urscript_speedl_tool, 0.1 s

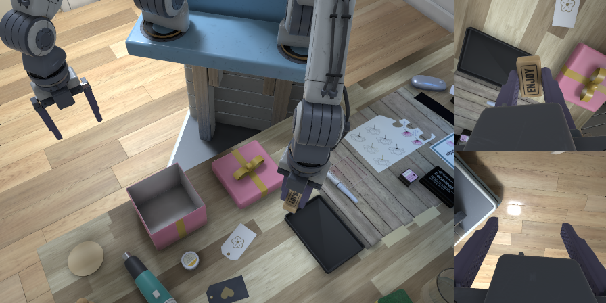R -327 650 512, 0 100 0, -85 0 -53, 80. L 131 684 349, 0 100 0, -89 0 45, 27. Camera 844, 0 83 56, 100 0 0

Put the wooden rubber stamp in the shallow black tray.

speedl(in_tool([0.000, 0.000, 0.000, 0.00, 0.00, 0.00]), a=5) # right
rq_move(0) # right
speedl(in_tool([-0.045, -0.197, 0.157, -0.04, 0.02, -0.51]), a=5) # left
rq_move(255) # left
